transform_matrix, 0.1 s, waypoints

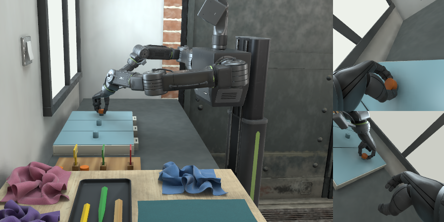R 410 -399 152, 0 1 -100, 99 10 0, 39, tips 13 13 104, 20 65 105, 6 66 105, -9 34 55, -18 33 50. L 542 -223 66, 4 -1 -100, -65 76 -3, 23, tips 13 -21 104, 20 -57 105, 5 -57 105, -8 -36 47, -18 -35 44. Base. Camera 695 1467 501, -26 -93 -25, -96 26 3
right matrix: -0.102 0.995 0.003 0.410 0.995 0.102 0.005 -0.399 0.005 0.004 -1.000 0.152; gripper: 0.039; thumb: 0.013 0.013 0.104; index: 0.020 0.065 0.105; middle: 0.006 0.066 0.105; ring: -0.009 0.034 0.055; little: -0.018 0.033 0.050
left matrix: -0.755 -0.654 0.036 0.542 -0.655 0.755 -0.013 -0.223 -0.019 -0.034 -0.999 0.066; gripper: 0.023; thumb: 0.013 -0.021 0.104; index: 0.020 -0.057 0.105; middle: 0.005 -0.057 0.105; ring: -0.008 -0.036 0.047; little: -0.018 -0.035 0.044
base: 0.000 0.000 0.000

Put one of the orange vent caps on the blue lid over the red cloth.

right matrix: -0.109 0.994 0.001 0.410 0.994 0.109 0.002 -0.399 0.002 0.002 -1.000 0.152; index: 0.020 0.064 0.105; little: -0.018 0.033 0.049
left matrix: -0.756 -0.654 0.027 0.542 -0.655 0.756 -0.015 -0.223 -0.010 -0.029 -1.000 0.065; gripper: 0.020; thumb: 0.013 -0.020 0.104; index: 0.020 -0.056 0.106; middle: 0.005 -0.057 0.106
